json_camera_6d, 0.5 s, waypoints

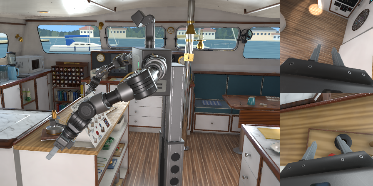R -493 68 2253, -50 84 21, 3 -22 97, 66. L -386 267 1098, -65 74 16, -1 -23 97, 37. Camera 707, 1 -97 -23
{"right": {"position": [-0.493, 0.068, 2.253], "rotation": [-0.863, -0.498, -0.088, 0.030, -0.225, 0.974], "gripper": 0.066}, "left": {"position": [-0.386, 0.267, 1.098], "rotation": [-0.756, -0.635, -0.159, -0.013, -0.227, 0.974], "gripper": 0.037}}

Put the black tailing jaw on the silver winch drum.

{"right": {"position": [-0.479, 0.081, 2.331], "rotation": [-0.851, -0.524, 0.011, 0.151, -0.224, 0.963], "gripper": 0.066}, "left": {"position": [-0.387, 0.266, 1.099], "rotation": [-0.756, -0.635, -0.159, -0.014, -0.227, 0.974], "gripper": 0.037}}
